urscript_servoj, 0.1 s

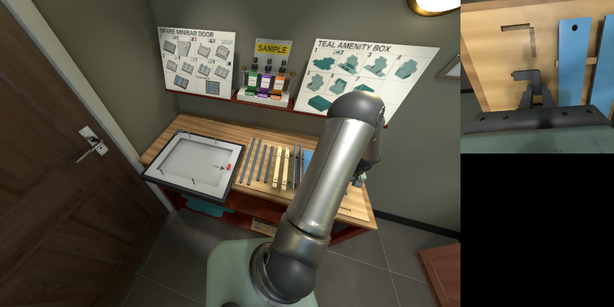R joints 27 43 -33 105 33 42 -57, 357 -401 28, 0 0 -100, 36 93 0, 16. Torso joints 469. Base. Camera 10 145 697, 65 -4 -75, -6 -100 0
servoj([0.4683, 0.7484, -0.5754, 1.8296, 0.5838, 0.7400, -0.9958])
rq_move(217)
set_torso([0.469])
set_base([0.000, 0.000, 0.0000])

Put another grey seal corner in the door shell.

servoj([0.4498, 0.7146, -0.5958, 1.8320, 0.5589, 0.7696, -0.9753])
rq_move(255)
set_base([0.000, 0.000, -0.0002])
